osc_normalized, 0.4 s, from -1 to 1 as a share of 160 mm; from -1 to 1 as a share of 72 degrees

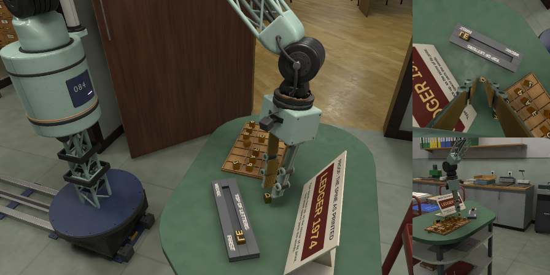R 959 -237 62, -9 -12 -99, -74 67 -1, 30. Camera 1049 -858 647, -33 75 -57, 93 37 -6

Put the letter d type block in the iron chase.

[-0.009, 0.006, -0.031, 0.052, -0.064, -0.205, 0.66]
